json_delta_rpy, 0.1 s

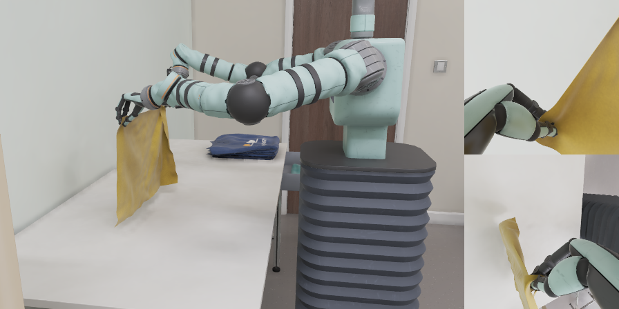R 643 -187 1141, 55 64 -54, -71 1 -71, 0, tips 11 36 104, 18 39 104, 3 38 106. L 654 178 1146, 54 -9 -84, -78 31 -54, 0, tips 15 -31 106, 18 -43 106, 3 -37 104. Base. Camera 157 1303 1359, 16 -95 -25, -99 -16 0

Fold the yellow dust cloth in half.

{"right": {"position": {"x": 2.0, "y": -0.7, "z": 0.4}, "rotation": {"roll": 0.0, "pitch": -0.2, "yaw": -0.1}}, "left": {"position": {"x": 1.6, "y": -0.4, "z": 0.6}, "rotation": {"roll": -0.2, "pitch": -0.2, "yaw": 0.0}}}
